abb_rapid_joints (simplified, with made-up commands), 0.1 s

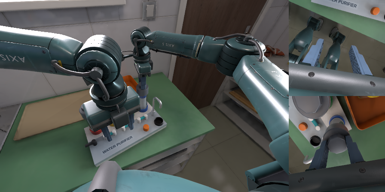R joints 93 23 -92 71 -87 90 137, 560 -125 1011, 0 0 -100, 100 1 0, 36. L joints 113 16 -97 119 -71 79 117, 302 0 1065, 1 -1 -100, 31 -95 1, 54. Torso joints 430. Base. Camera 109 -21 1363, 71 -18 -68, -25 -97 0
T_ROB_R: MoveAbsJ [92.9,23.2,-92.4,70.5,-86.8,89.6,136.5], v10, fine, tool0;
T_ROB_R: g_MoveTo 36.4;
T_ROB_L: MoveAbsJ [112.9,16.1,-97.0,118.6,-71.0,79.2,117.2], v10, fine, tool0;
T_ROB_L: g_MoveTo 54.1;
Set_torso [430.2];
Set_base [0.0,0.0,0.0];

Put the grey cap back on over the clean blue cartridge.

T_ROB_R: MoveAbsJ [92.8,23.2,-92.6,70.2,-86.9,89.3,162.7], v20, fine, tool0;
T_ROB_R: g_MoveTo 46.4;
T_ROB_L: MoveAbsJ [112.9,16.1,-97.0,118.5,-71.0,79.3,117.1], v20, fine, tool0;
Set_base [-0.1,-0.1,0.0];
